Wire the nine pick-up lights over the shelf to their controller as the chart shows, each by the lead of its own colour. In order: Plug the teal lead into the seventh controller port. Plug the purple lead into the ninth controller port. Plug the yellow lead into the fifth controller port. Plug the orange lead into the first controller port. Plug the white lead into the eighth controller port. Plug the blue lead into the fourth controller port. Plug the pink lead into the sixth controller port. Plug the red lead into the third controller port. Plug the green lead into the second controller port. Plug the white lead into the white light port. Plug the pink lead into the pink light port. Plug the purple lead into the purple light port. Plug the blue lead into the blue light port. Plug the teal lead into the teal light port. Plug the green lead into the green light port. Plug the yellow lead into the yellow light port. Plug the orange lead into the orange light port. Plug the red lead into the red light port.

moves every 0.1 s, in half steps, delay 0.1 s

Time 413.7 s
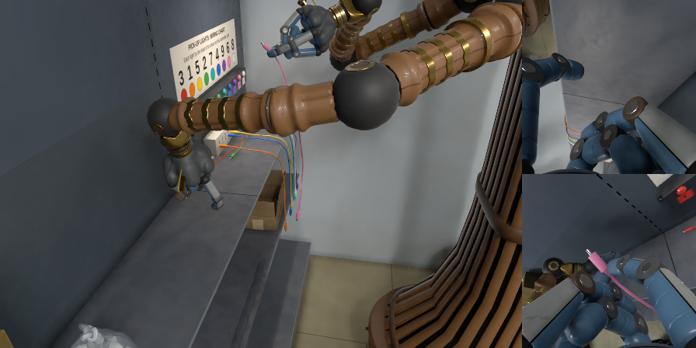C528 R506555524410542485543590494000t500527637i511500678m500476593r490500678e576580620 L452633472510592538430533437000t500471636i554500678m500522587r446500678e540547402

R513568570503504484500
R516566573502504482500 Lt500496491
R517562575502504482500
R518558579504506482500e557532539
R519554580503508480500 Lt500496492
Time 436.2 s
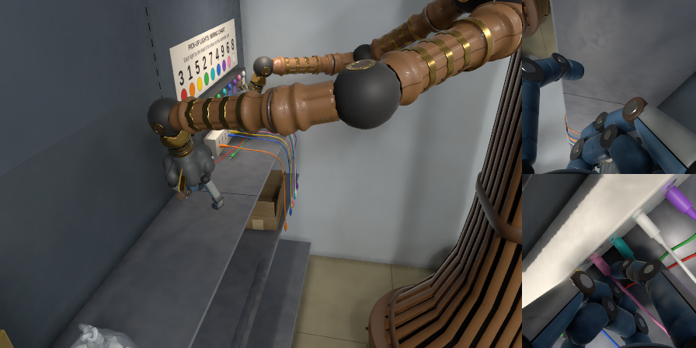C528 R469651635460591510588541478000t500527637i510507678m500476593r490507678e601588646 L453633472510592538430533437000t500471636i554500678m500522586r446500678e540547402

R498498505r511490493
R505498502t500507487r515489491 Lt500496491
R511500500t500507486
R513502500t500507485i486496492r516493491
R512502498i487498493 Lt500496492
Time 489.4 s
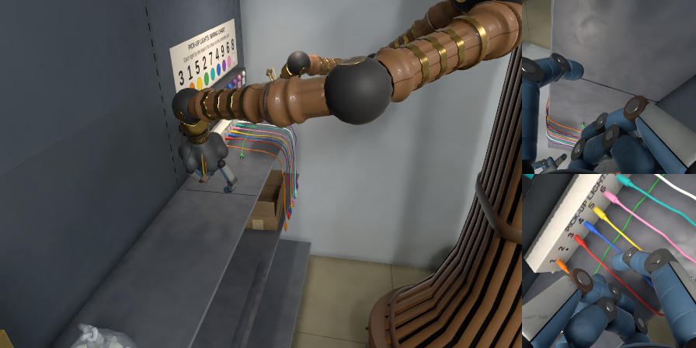C528 R493630608445578531572563471000t500526638i520498678m500477590r481499679e614599646 L457635495503592538443533425000t500471636i554500678m500524585r446500679e537546406

R571470502513520512500t500501497m500500502 L523506604499476503500e474500550
R556476501510516509500t500501498 L523508604499476503500t500499498e473496555
R537486503508512504500 L524506606500478500500e473496561
R518494502m500500502 L524506606500478500500t500499497e473498567
L521506605500476500500e475496571
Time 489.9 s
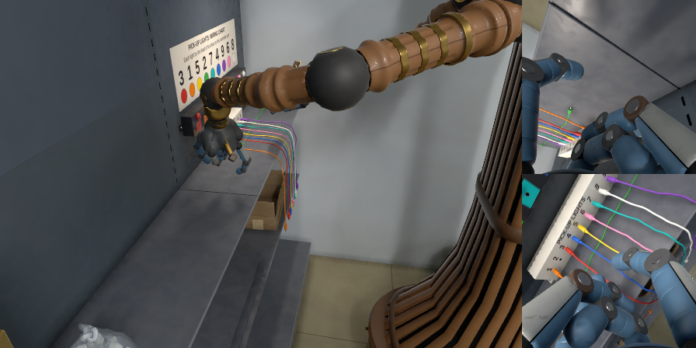C528 R510623609444568548560573467000t500526638i520498678m500477591r481499679e621603646 L463637524494593537461532414000t500472636i554500678m500524585r446500679e531544419

L523506602500476500500e474498580
L523504602498476501500e476496585
L523504604499476503500t500499498e480502590
Rm500500502 L524506606499478503500e484504595
R502498499m500500502 L523508604500478500500t500499497e488506600
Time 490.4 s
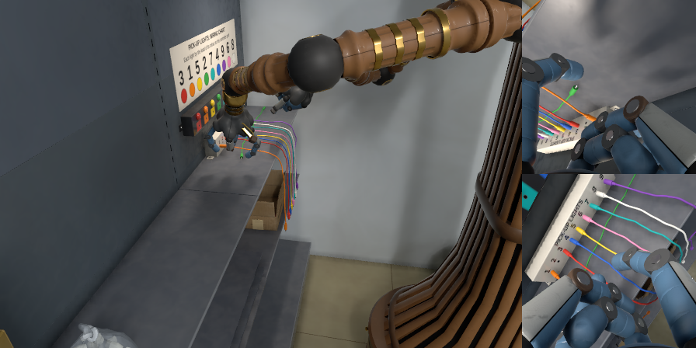C528 R510623609445568549560573467000t500526638i520498678m500477590r481499679e620603646 L469639554486593533482531407000t500472636i554500678m500524585r446500679e525543441

Rt500501497m500500502 L520516595500480500500e493514598
Rt500501498 L514530580501486502500e500524587
L507538561501492502500
Rm500500502 L502536540t500499498
L501526519
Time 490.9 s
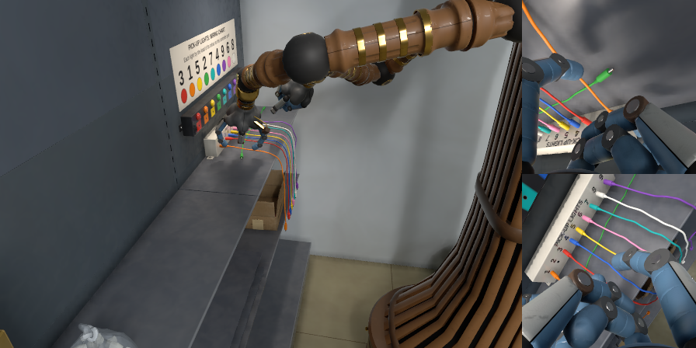C528 R510623609445568549560573467000t500526638i520498678m500477591r481499679e620603646 L473646578481593530497530405000t500472636i554500678m500524585r446500679e524546465

L501512504501500502500t500499497
hold
hold
hold
Rm500500502 Lt500499498
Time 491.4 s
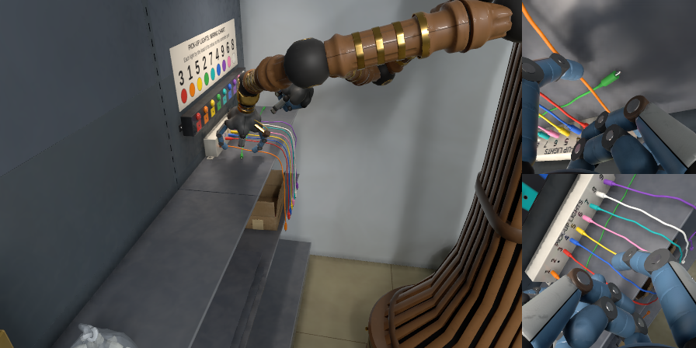C528 R510623609445568549560573467000t500526638i520498678m500476590r481499679e620603646 L473650581481593530497530405000t500472636i554500678m500524585r446500679e525549469

Rt500501497m500500502
R501500496t500501498 L501498496t500499497
hold
Rm500500502
hold
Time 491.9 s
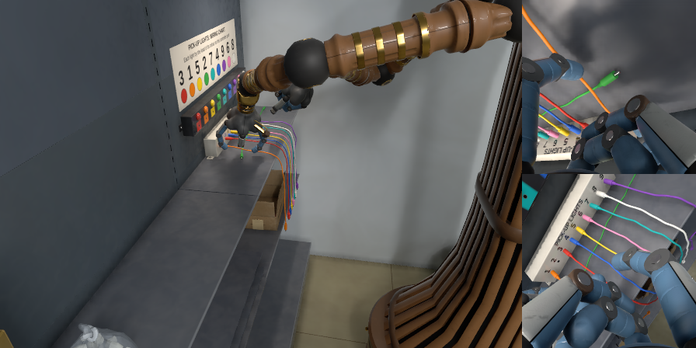C528 R510623609445568549560573467000t500526638i520498678m500476591r481499679e620603645 L472650581481593530497530405000t500472636i554500678m500524585r446500679e524549468

Lt500499498
Li499500501r501500501
Lt500499497i499500500r501500500
Li499500500r501500500
Rm500500502 Li498500500r502500500
Rt500501497m500500502 Li498500500r502500500
Rt500501498 Lt500499498
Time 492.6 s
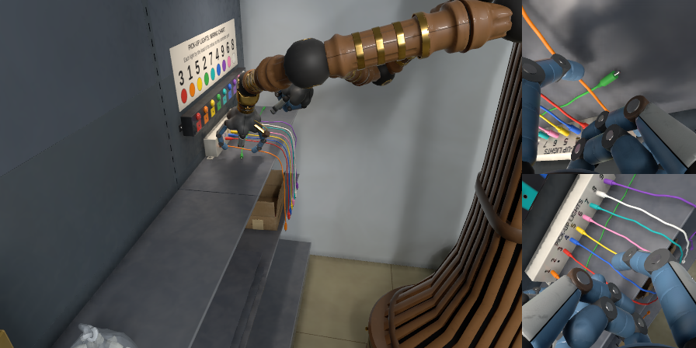C528 R510623609445568549560573467000t500526638i520498678m500476590r481499679e620603645 L472650581481593530497530405000t500472636i553500679m500524585r447500679e524549468

Li498500500r502500500
Rm500500502 Lt500499497
Li498500499r502500499
Li498500499r502500499
Li498500499r502500499
Lt500499498i498500500r502500500
Li498500500r502500500
Rm500500502 Lt500496491i495500498m500500504r505500498
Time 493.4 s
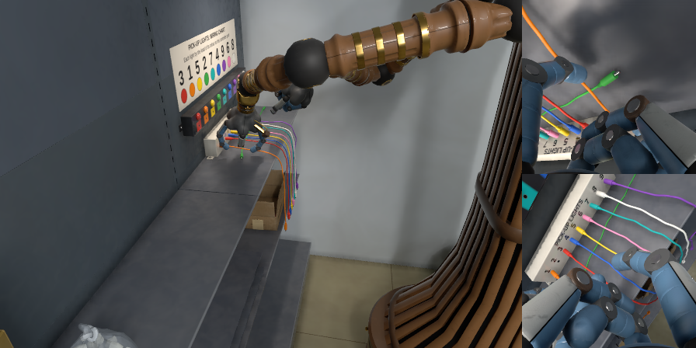C528 R510623609445568549560573467000t500526638i520498678m500476590r481499679e620603645 L472650581481593530497530405000t500472636i548500678m500524585r452500678e524549468

Rt500501497m500500502 Li495500499r505500499
Rt500501498 L503500497t500496492i495500498r505500498
L503504497t500496491i495500498r505500498
Rm500500502 L504508499t500496492i495500498m500500504r505500498
L502508499i495500498r505500498
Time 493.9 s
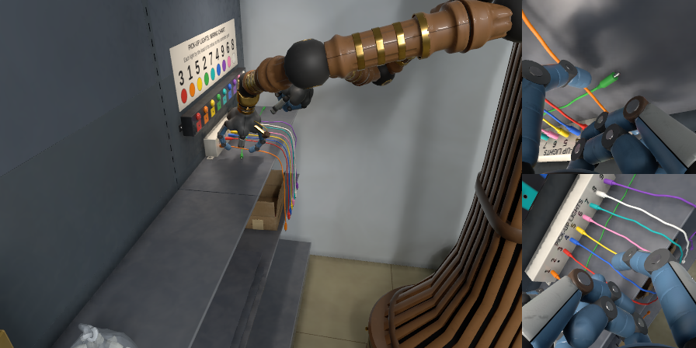C528 R510623609445568549560573467000t500526638i520498678m500476591r481499679e620603645 L472651581481593530497530405000t500471635i541500675m500524586r459500675e525550468

L501508497t500496491i495500498r505500498
L503508497500498500500i495500498r505500498
L503510497t500496492i495500498r505500498
L504510499t500496491i495500498r505500498
Rm500500502 L502508499t500496492i495500498m500500504r505500498
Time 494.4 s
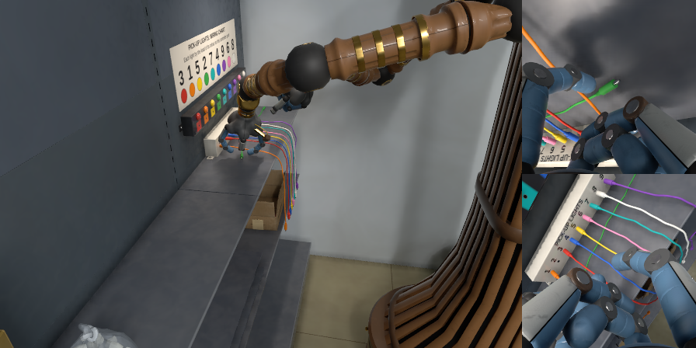C528 R510623609445568549560573467000t500526638i520498678m500476590r481499679e620603645 L472654581481593530498530405000t500471635i534500672m500524586r466500673e525552469

Rt500501497m500500502 L501508497i495500498r505500498
Rt500501498 L503510497t500496491i495500498r505500498
L503512497i495500498r505500498e502504512
Rm500500502 L504510499i495500498r505500498e503506514
L503508497t500496492i495500497m500500504r505500497
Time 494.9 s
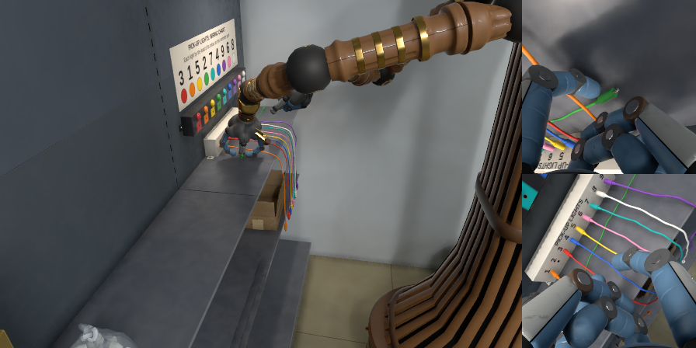C528 R510623609445568549560573467000t500525638i520498678m500476591r481499679e620603645 L473658581481593530498530405000t500471635i527500669m500524586r473500670e526553470

L503508497i495500497r505500497
L501506497t500496491i495501497r505500497
L501506497i496502497r505500497
L501506497i496502497r504500497
Rm500500502 L501506497t500496493i496503497m500500504r504500497
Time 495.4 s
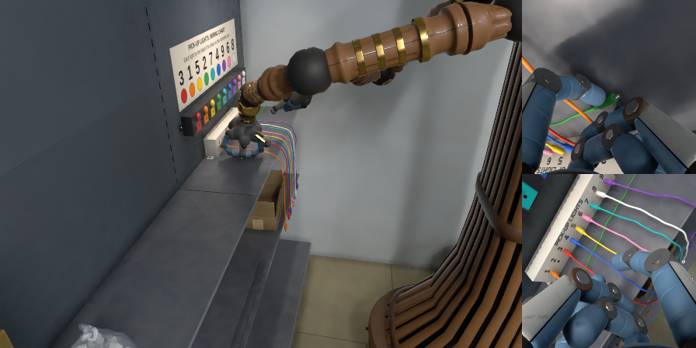C528 R510623609445568549560573467000t500525638i520498678m500476590r481499679e620603645 L473660581481593530498530405000t500471635i518500663m500524587r481500665e526555471

Rt500501497m500500502 Li496503497r504500497
Rt500501498 L503502497t500496493i497502498m500500504r504500497
Lt500497495m500500504r504500497
Rm500500502 Li498501499r504500497
Li498502499r504500497
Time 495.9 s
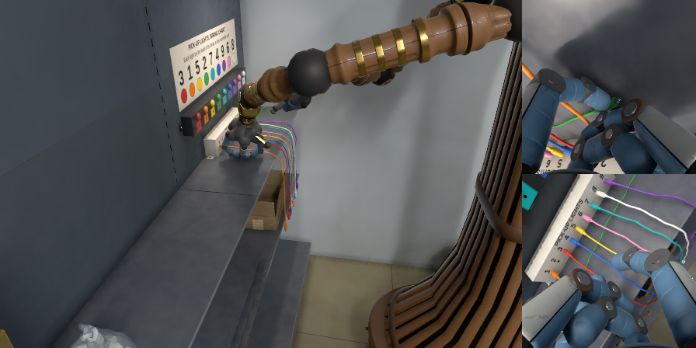C528 R510623609445568549560573467000t500525638i520498678m500476591r481499679e620603645 L473661581481593530498530405000t500471636i513501659m500524587r486500661e526555471

Li498502498r504500497
Lt500496494
L501500497i498501499
hold
Rm500500502 L501496497t500497496m500500505r503500498
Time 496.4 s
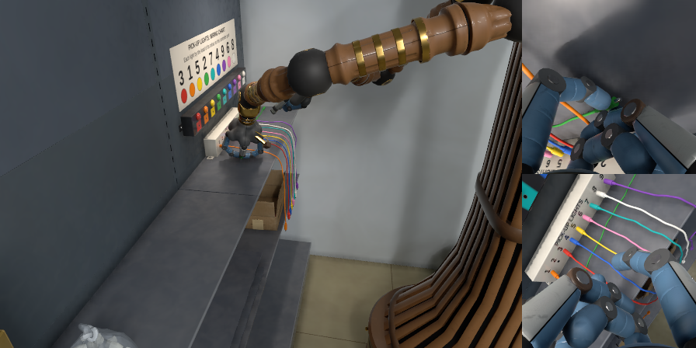C528 R510623609445568549560573467000t500525638i520498678m500476590r481499679e620603645 L473661581481593530498530405000t500471637i513502659m500524588r487500660e526555471

Rm500500502 L501494497
L502490499500500500500
Rm500500502 L503486497
L499488481
L494492462t500497494
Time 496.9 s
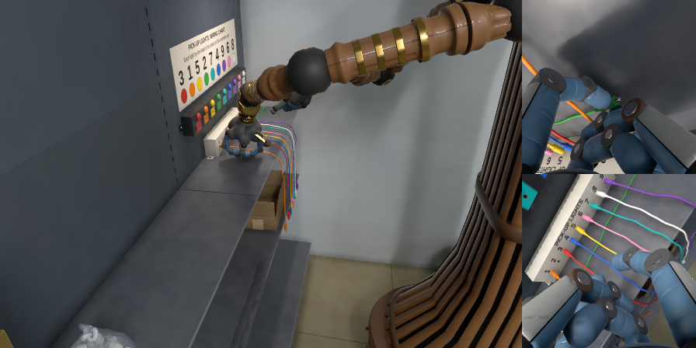C528 R510623609445568549560573467000t500525638i520498678m500476591r481499679e620603645 L473659580481593530498530405000t500470638i513503660m500524587r487500660e526554470

L489492440t500497494e496494459
L485486425t500497496e496486442
L485478418500504500500e499486432
L485472418500508500500e501488434
Rm500500502 L490478433502516499500e505496443
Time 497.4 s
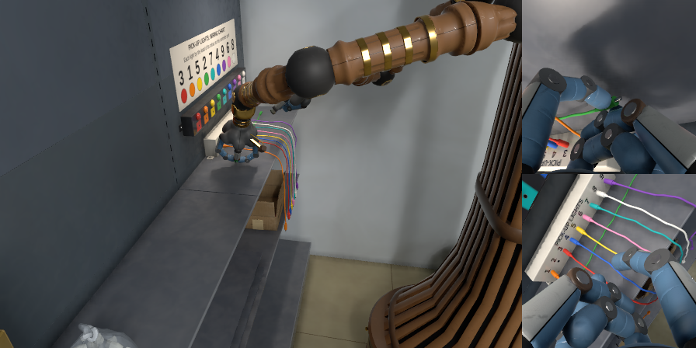C528 R510623609445568549560573467000t500525638i520498678m500476591r481499679e620603646 L468655562481593530496530405000t500470638i513503660m500524588r487500660e525551455

Rm500500502 L499488451502526499500
L504494464500532500500
Rm500500502 L504498469500532500500
L502500470502532499500
R501498497 L501498468503532501500
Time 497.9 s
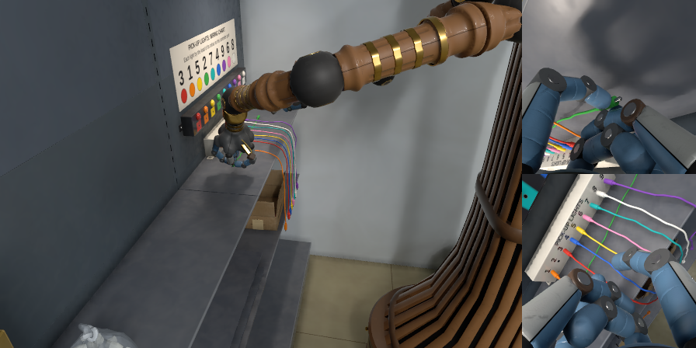C528 R510623609445568549560573467000t500525638i520498678m500476591r481499679e620603645 L468653550489593535471531409000t500471638i513503660m500524588r487500660e526551442

R499498479498494501500 L501496463503530501500e506512483
R494500455495484504500 L500498460502530499500e506512487
R489502434493476505500 L497498456502532499500e507516489
R484504421491472503500 L496498455503532501500
R480504411491468503500m500500502 L492498456503532501500
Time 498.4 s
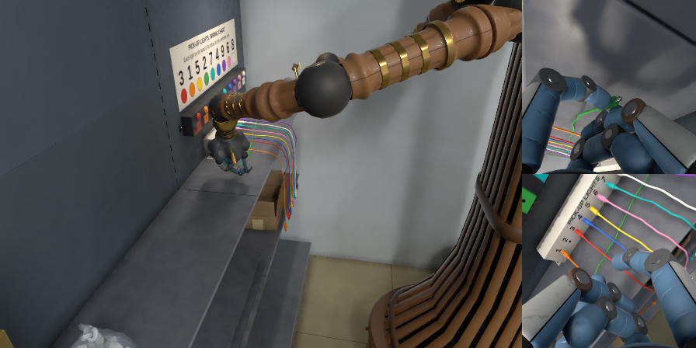C528 R506624595437569536563573473000t500525638i520498678m500476590r481499679e618604644 L467653538501592539443533425000t500471638i513503660m500524588r487500660e529555433

R479504408489466506500m500500502 L494500453500532500500
R479504408489464506500 L494498455500532500500
R481504407489464504500m500500502 L494498455503530501500e501508504
R481504407487464505500 L494498455503530501500
R481504407488464507500 L494498455501532502500
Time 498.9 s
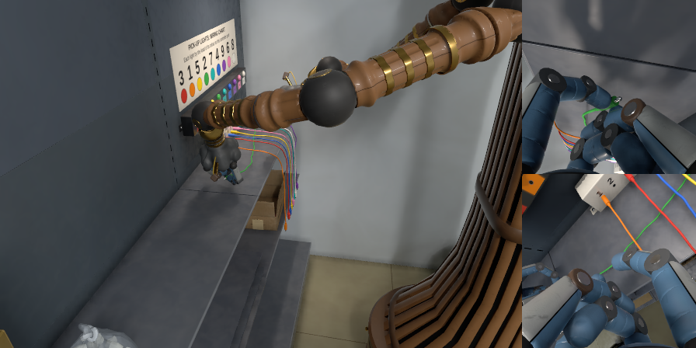C528 R499625568427568507567573488000t500525638i520498678m500476591r481499679e614603642 L465653526513591539423534446000t500470638i513503660m500524588r487500660e530558431

R480506405489464506500e483498487 L494498455500532500500
R478510406489466506500 L494498455500532500500
R475518409492470507500 L494498455501532502500
R474528412496474508500 L495498457501530502500
R473538414501478508500m500500502 L496498459500528500500
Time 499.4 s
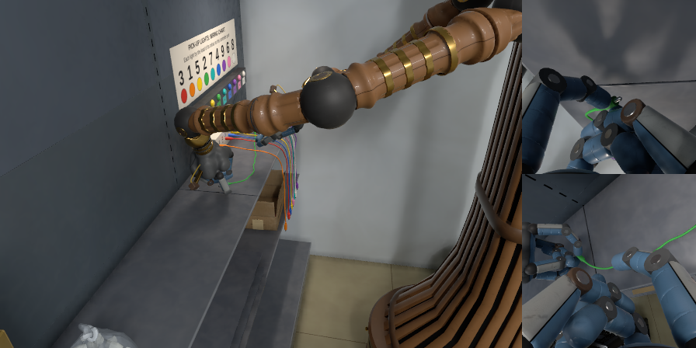C528 R491630541425564481565576502000t500525638i520498678m500476590r481499679e606602636 L462653513523591535410533473000t500470638i513503660m500524588r487500660e530559432

R472548419503484509500m500500502e467510450 L497498463500528500500
R473552420505488509500e470516443 L498498471500522500500
R474554422506488511500m500500502 L501496478500516500500
R476552430506490511500 L502496489
R480546439505492509500 L503498497
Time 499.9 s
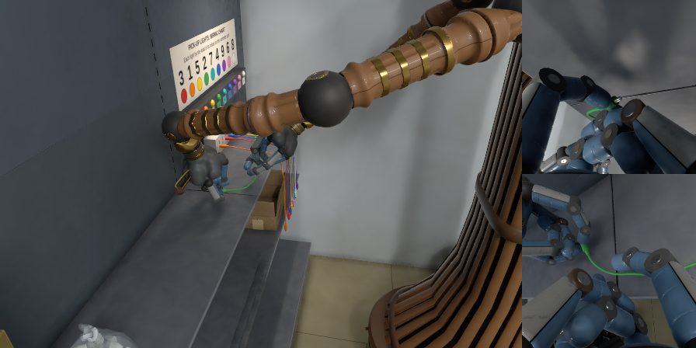C528 R482645519423560475558580514000t500525638i520498678m500476591r481499679e597604621 L461653505529591531406534490000t500471638i513503660m500524588r487500660e530559435

R483534453505494507500
R488524468502496506500
R494512485501498504500
L503496503500502500500
Rm500500502
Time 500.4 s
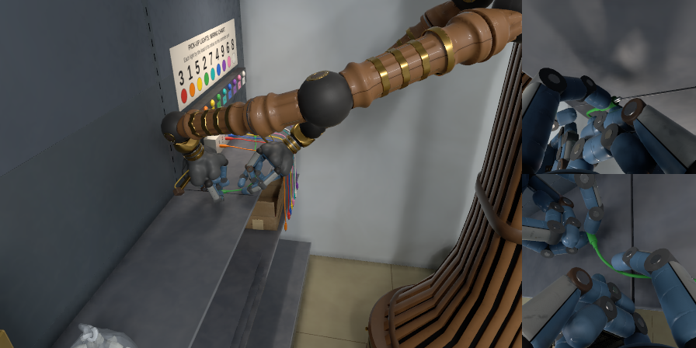C528 R479651511422558475555582518000t500525638i520498678m500476591r481499679e594605614 L461653505529591531406534490000t500470638i513503660m500524587r487500660e530559435

Rm500500502
R503498501
Rm500500502
L505498502
R503498503
hold
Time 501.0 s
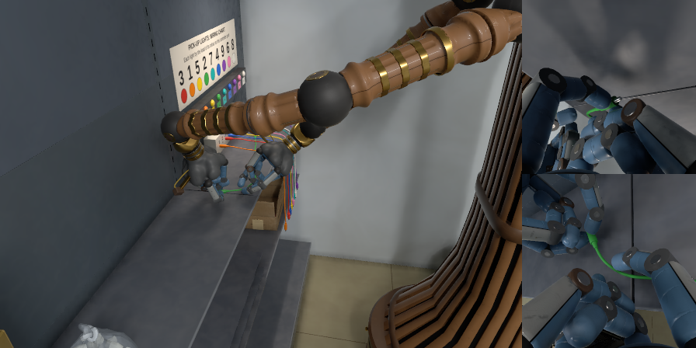C528 R479650511422557475554582518000t500525638i520498678m500476591r481499679e594605614 L461653505529591531406534490000t500470638i513503660m500524588r487500660e529559436

R503496503
hold
hold
R493494498502504493500t500509484m500501513
R483488494503508484500m500501513
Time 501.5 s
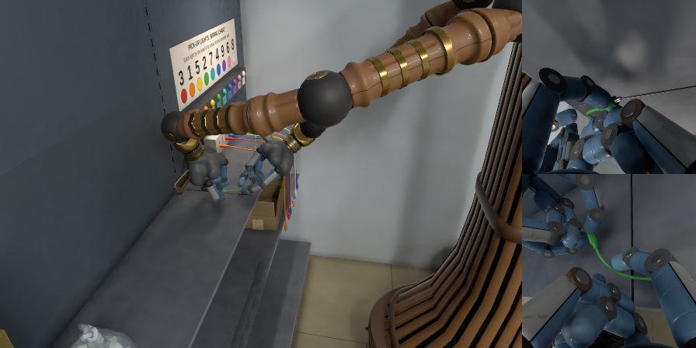C528 R478650511423558475555581518000t500526638i520498678m500476591r481499679e594605614 L461653505529591530406534490000t500470638i513503660m500524588r487500660e529559436

R474484488507510478500m500501513
R469482486507510474500m500501512
R467486486506510475500t500507486
R468494488505510479500
R474506493504506488500t500507485
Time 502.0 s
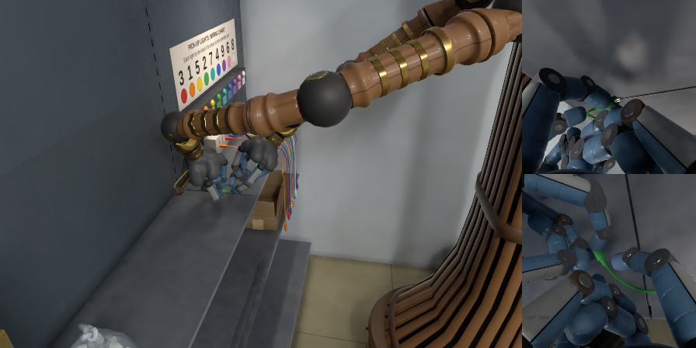C528 R470648508435574485573567516000t500527637i520498678m500476593r481499679e579594605 L461653505529591531406534490000t500471638i513503660m500524588r487500660e529559436

R482512498 L505496502
R494510500
hold
hold
hold
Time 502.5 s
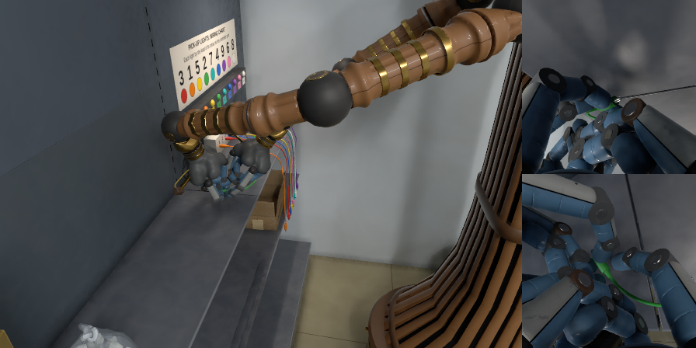C528 R466650507437577487575564515000t500527636i520498678m500475592r481499679e574590599 L461653505529591530406534490000t500470638i513503660m500524587r487500660e529559435

Ri493502499r507501499
Rt500507486
Ri493501500r508500499
Rt500507485i491500498r510500497
Ri490500496r510500496
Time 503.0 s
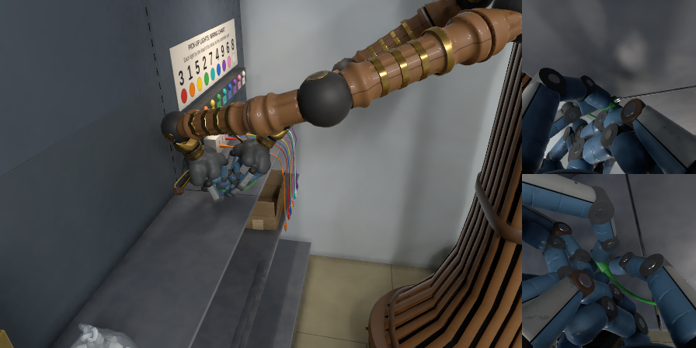C528 R466650507437577487575564515000t500527637i513500678m500475593r487500678e574590599 L461653505529591531406534490000t500470638i513503660m500524588r487501660e529559436

Ri488500494r512500494
Ri487501493r514499492
Rt500507487i486501492r515499491
Ri485501491
Rr515498491
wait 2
Li502500500r498500500
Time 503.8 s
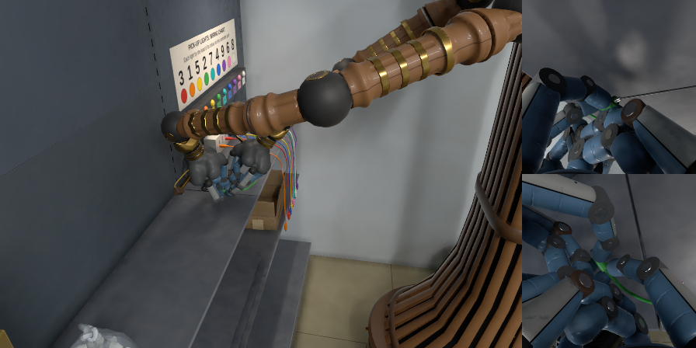C528 R466650507437577487575564515000t500527637i510500678m500475593r489500678e575590599 L461653505529591531406534490000t500470638i513503660m500524588r487501660e529559436

Lt500497495m500500505
Li503498501r497499501
Lt500498496i504498503r496499503
Li504498503r496500503
Lt500497496i504499503r496500503
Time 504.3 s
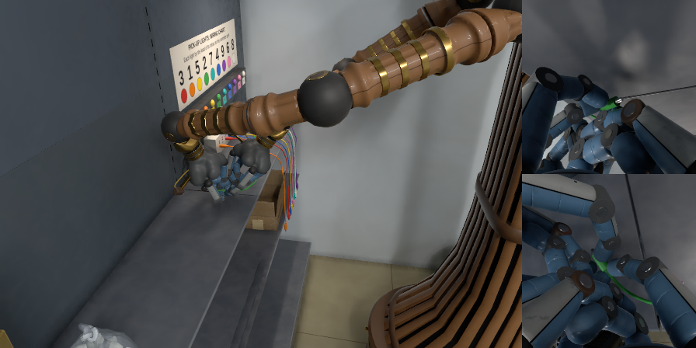C528 R466650507437577487575564515000t500527637i511500678m500476593r489500678e575590599 L461653505529591530406534490000t500471638i517501662m500524588r483500662e529559436

Lt500497495i504499503r496500503
Lt500497495i504499503r496500503
Li504500503r495500503
Li505500503r495500503
Lt500497496i505500503r495500503
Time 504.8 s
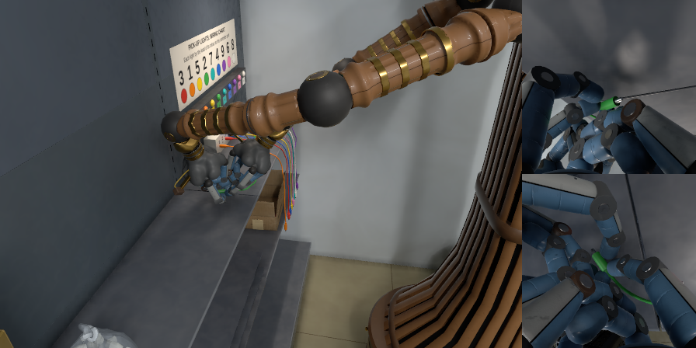C528 R466650507437577487575564515000t500527637i511500678m500476593r489500678e574590599 L461653505529591530406534490000t500471638i523500666m500524588r477500666e529559436

Li505500503r495500503
R505494502 L503494501i505500503r495500503
R514476503 L498478494i505500502r495500502e496486508
R523454504 L492460484499496503500t500497494i505500502r495500502e492474496
R527432505497496503500 L488446468498490501500t500496492i505500502m500500504r495500502
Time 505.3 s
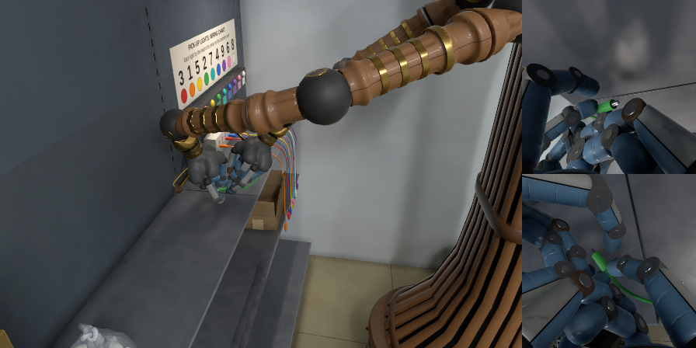C528 R468647507437577487575564515000t500527637i511500678m500476593r489500678e575590600 L460650504529591530406533490000t500470638i530500670m500524587r470500671e529557435

R531416504495494504500 L488442455499482498500t500496491i505500502r495500502
R532406501496492506500 L489456447499474498500t500496491i505500502r495500502
R528400496494492507500 L494470443497470499500t500496491i505500502m500500505r495500502
R526400497492492507500 L496478444497468499500t500496492i505500502r495500502e515488454
R526400497492490507500 L495480444497468499500i505500502r495500502e518484455
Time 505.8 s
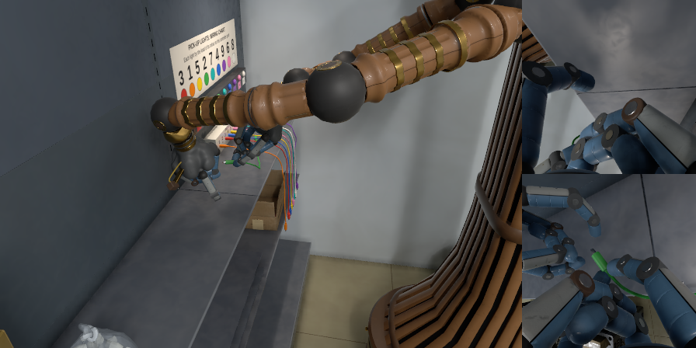C528 R476623507434572479570569517000t500527637i511500678m500476593r489500678e575586609 L456639491522591534411533469000t500470636i538500673m500524586r462500674e532551421

R527400499494490507500 L496478444497468499500t500496491i505500502r495500502e516490458
R527400499494490507500 L497478446499468498500i505500502m500500505r495500502e519492459
R529398498492490507500 L497480452499472498500i505500502r495500502
R529400498492490507500 L498484458497476499500t500496492i505500501r495500501
R527398499492490507500 L497486469497480499500i505500501r495500501
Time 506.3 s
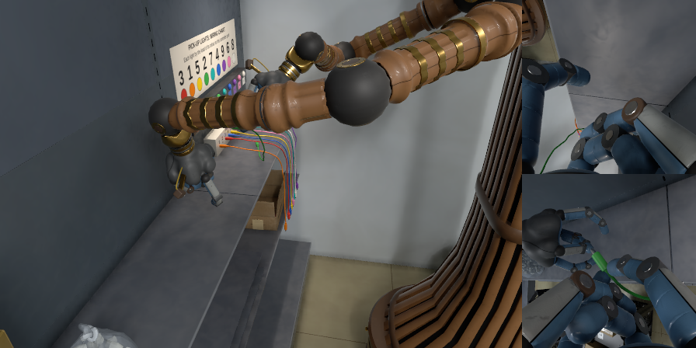C528 R483595505431566469564575518000t500527637i511500678m500476593r489500678e574579617 L454634476513592538425534444000t500470636i545500676m500524585r455500677e538547406

R526400497492490507500 L499488479500486500500t500496490i505500501r495500501
R527400499492490507500e491472510 L502494489500494500500t500496490i505500501r495500501
R527400499492490507500 Li505500501m500500504r495500501
R527400499492490507500 Lt500496492i504500501m500500504r496500501
R527400499494490507500 Lr497500501
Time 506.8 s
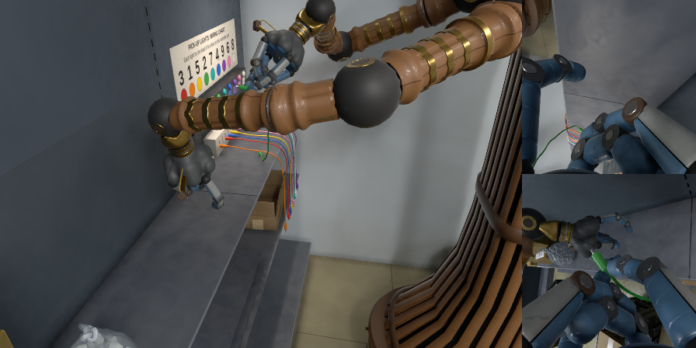C528 R490567504430558458556581518000t500527637i511500678m500476593r489500678e572571622 L453633471510592538430534437000t500470635i552500678m500524585r447500678e540546402

R529400498494490507500 Lt500496491i502500501
R528402496492490507500
R529402498492490507500
R527402499492490507500 Lt500496492
R527406499492490507500
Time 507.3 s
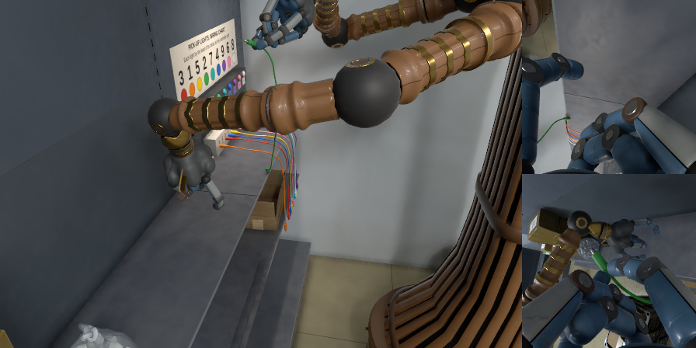C528 R497540502431551448549585518000t500527637i511500678m500475593r489500678e568559625 L453633471510592538430534437000t500470635i555500679m500524585r446500679e540546402

R525414499492492507500 Lt500496491
R521428499494494507500
R515448501496496506500
R510476503 Lt500496492
R507502508
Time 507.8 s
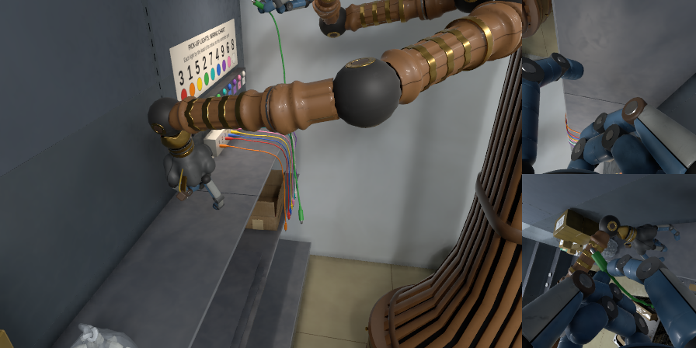C528 R502521501432544442543589516000t500527637i511500678m500476593r489499678e566549626 L453633471510592538430534437000t500470635i555500679m500524585r446500679e540546402

R504518511499502503500 Lt500496491
R506524515497506503500
R506530517498508505500 L503496503
R507536519499508504500 Lt500496492
R508542523499508504500e522552507
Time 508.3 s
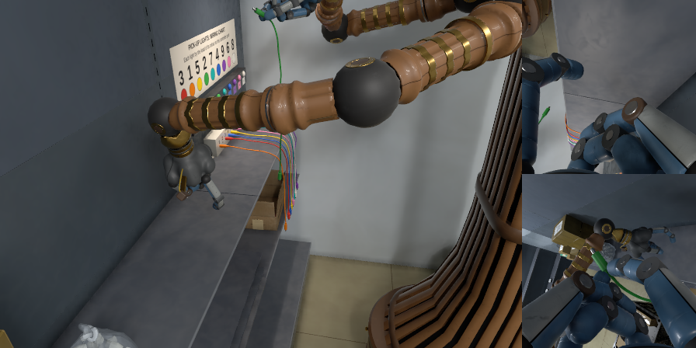C528 R502528504428541444541590514000t500527637i511500678m500476593r489499678e569555628 L453633472510592538430534437000t500470635i555500679m500524585r446500679e540546402

R505548526498510505500e527560509 Lt500496491
R507556530498512505500e532560512
R509560535499514504500e537564514
R510566539499516504500 Lt500496492
R511570543499516504500
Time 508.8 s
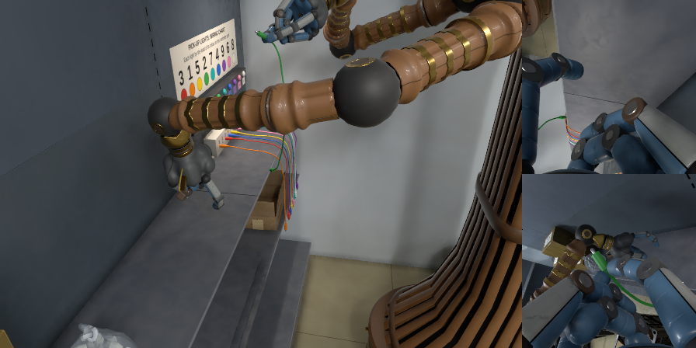C528 R503543513420537452538592508000t500527637i511500678m500476593r489499678e577571632 L453632472510592538430534437000t500470635i555500679m500524585r446500679e540546402

R511574547499518503500 Lt500496491
R510578552500520500500
R514580555502520499500
R515578558501518497500 Lt500496492
R516572560502518493500e559552510
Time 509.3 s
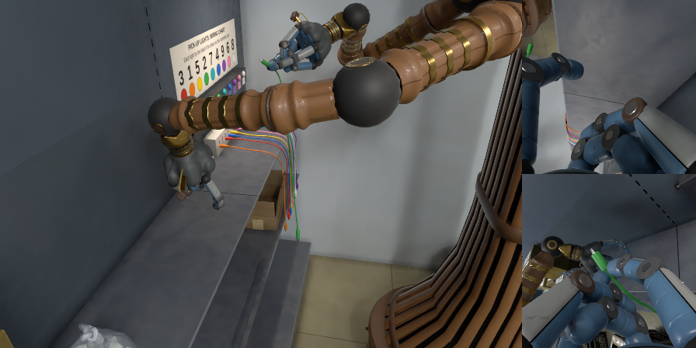C528 R505565527413536466538593501000t500527637i511500678m500476593r490499678e593590635 L453633472510592538430534437000t500470635i555500679m500524585r446500679e540546402

R517570564502520489500e551542507 Lt500496491
R518568566503520486500e546532509
R517564568505520483500e541522513
R515562571506520481500e535514513 Lt500496492
R514560574505520479500e530510512
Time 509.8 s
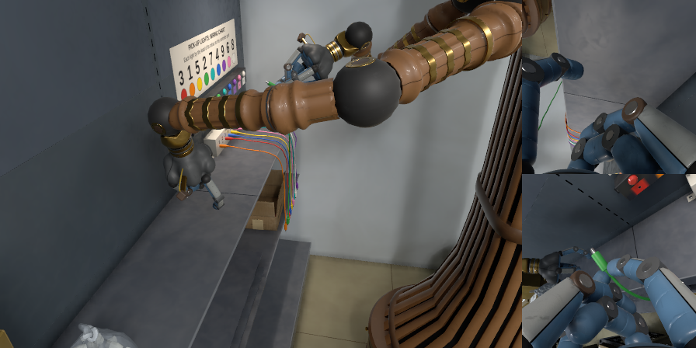C528 R510586548414548485549587495000t500527637i511500678m500476593r490499678e612603639 L453632472510592538430534437000t500470635i555500679m500524585r446500679e540546402

R512560574506518476500e524506514 Lt500496491
R508560574506518475500
R505560571504516475500
R499558568504516477500 Lt500496492
R492558567504514477500
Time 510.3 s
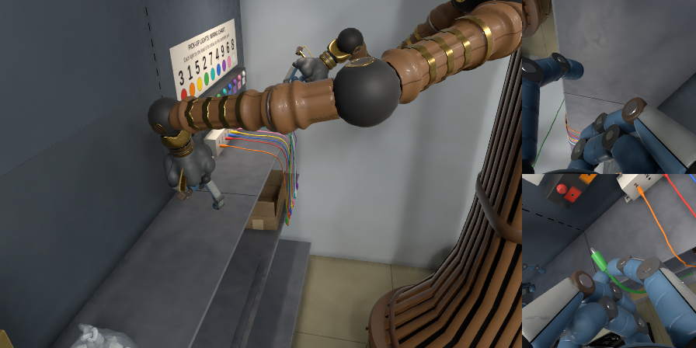C528 R512604568425566500565575488000t500527637i511500678m500476593r490499678e619605643 L453633472510592538430534437000t500470635i555500679m500524585r446500679e540546402

R487560562505512479500 Lt500496491
R481560558504512482500
R473560555504512482500e492500496
R465560549503510484500 Lt500496492
R458560543502508489500
